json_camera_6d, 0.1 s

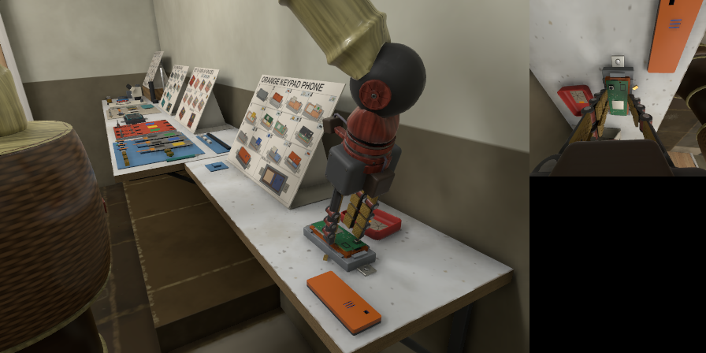R 135 89 578, -2 72 69, -89 31 -34, 40. Base. Camera 1112, -6 -93 -36
{"arm": {"position": [0.135, 0.089, 0.578], "rotation": [0.461, 0.622, -0.633, -0.887, 0.308, -0.344], "gripper": 0.040}, "base": [0.000, 0.000, 0.000]}

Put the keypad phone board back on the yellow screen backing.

{"arm": {"position": [0.135, 0.092, 0.579], "rotation": [0.461, 0.621, -0.634, -0.887, 0.309, -0.342], "gripper": 0.031}, "base": [0.000, 0.000, 0.000]}
